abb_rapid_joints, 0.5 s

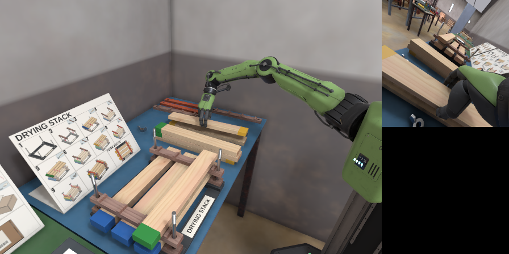R joints -51 111 46 78 69, 412 -590 65, 2 5 -100, 60 80 5, 52, tips 14 13 124, 24 80 125, 6 80 125, -11 43 56. Torso joints 552. Base. Camera 705 379 609, -19 -85 -50, -98 20 3
MoveAbsJ [-50.8,110.7,45.9,77.8,69.1], vmax, fine, tool0;
g_MoveTo 51.8;
Set_thumb [14.4,12.9,124.3];
Set_index [24.2,79.6,125.4];
Set_middle [6.3,79.8,125.4];
Set_ring [-10.7,43.3,55.6];
Set_torso [552.0];
Set_base [0.0,0.0,0.0];

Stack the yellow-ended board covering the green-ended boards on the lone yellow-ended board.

MoveAbsJ [-52.1,110.2,48.4,73.1,67.7], vmax, fine, tool0;
g_MoveTo 37.2;
Set_thumb [16.1,41.9,118.4];
Set_index [22.8,64.4,123.3];
Set_middle [5.4,65.5,122.2];
Set_ring [-10.8,43.4,55.6];
Set_torso [547.1];
Set_base [0.1,0.0,0.0];
